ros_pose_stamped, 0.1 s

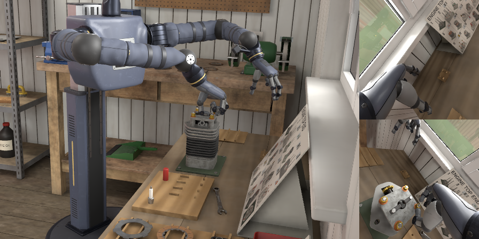R 552 2 180, 0 0 -100, 63 78 0, 9, tips 18 30 106, 18 65 107, 7 43 74, -10 40 66, -22 39 60. L 555 331 208, -1 0 -100, -100 4 1, 94, tips 15 8 124, 24 -101 125, 6 -101 125, -10 -41 66, -21 -39 60. Base. Camera 1395 -1182 608, -61 74 -29, 76 65 4
right_pose: {position: {x: 0.5522, y: 0.0024, z: 0.1800}, orientation: {x: 0.334, y: 0.943, z: 0.001, w: 0.000}}
right_gripper: {position: 0.0093}
right_thumb: {thumb_x: 0.0175, thumb_y: 0.0296, thumb_z: 0.1064}
right_index: {index_x: 0.0176, index_y: 0.0646, index_z: 0.1075}
right_middle: {middle_x: 0.0066, middle_y: 0.0432, middle_z: 0.0742}
right_ring: {ring_x: -0.0097, ring_y: 0.0402, ring_z: 0.0663}
right_little: {little_x: -0.0215, little_y: 0.0393, little_z: 0.0598}
left_pose: {position: {x: 0.5550, y: 0.3314, z: 0.2076}, orientation: {x: 0.693, y: -0.721, z: -0.001, w: 0.004}}
left_gripper: {position: 0.0939}
left_thumb: {thumb_x: 0.0152, thumb_y: 0.0076, thumb_z: 0.1244}
left_index: {index_x: 0.0242, index_y: -0.1011, index_z: 0.1252}
left_middle: {middle_x: 0.0064, middle_y: -0.1015, middle_z: 0.1253}
left_ring: {ring_x: -0.0102, ring_y: -0.0406, ring_z: 0.0664}
left_little: {little_x: -0.0213, little_y: -0.0394, little_z: 0.0596}
base: {forward: 0.0000, left: 0.0000, turn_left: 0.000}

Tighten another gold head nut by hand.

right_pose: {position: {x: 0.5514, y: 0.0026, z: 0.1736}, orientation: {x: 0.333, y: 0.943, z: 0.001, w: 0.001}}
right_gripper: {position: 0.0092}
right_thumb: {thumb_x: 0.0176, thumb_y: 0.0294, thumb_z: 0.1065}
right_index: {index_x: 0.0181, index_y: 0.0646, index_z: 0.1077}
right_middle: {middle_x: 0.0066, middle_y: 0.0432, middle_z: 0.0744}
right_ring: {ring_x: -0.0097, ring_y: 0.0402, ring_z: 0.0664}
right_little: {little_x: -0.0208, little_y: 0.0395, little_z: 0.0591}
left_pose: {position: {x: 0.5547, y: 0.3315, z: 0.2076}, orientation: {x: 0.693, y: -0.721, z: -0.001, w: 0.004}}
left_thumb: {thumb_x: 0.0153, thumb_y: 0.0071, thumb_z: 0.1244}
left_index: {index_x: 0.0241, index_y: -0.1008, index_z: 0.1252}
left_middle: {middle_x: 0.0064, middle_y: -0.1008, middle_z: 0.1253}
left_little: {little_x: -0.0208, little_y: -0.0391, little_z: 0.0593}
